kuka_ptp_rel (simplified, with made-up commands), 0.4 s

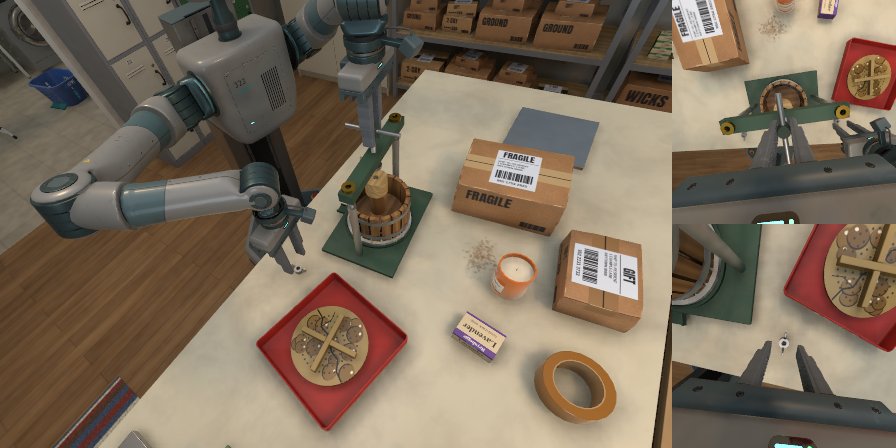R joints 108 50 -106 108 -80 84 -143, 578 -285 56, 0 0 -100, 33 -94 0, 46. L joints 127 3 -107 64 129 -94 75, 631 -39 294, 0 0 -100, 30 -95 0, 21. Torso joints 607. Base. Camera 1027 -435 731, -52 34 -78, 68 71 -14

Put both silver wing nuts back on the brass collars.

R: PTP_REL {A1 -2.51, A2 -0.04, A3 -1.15, A4 0.49, A5 -2.56, A6 -2.54, A7 1.66}
L: PTP_REL {A1 -0.73, A2 0.62, A3 -1.34, A4 2.78, A5 -0.22, A6 2.79, A7 0.87}
L: GRIP(1.2)
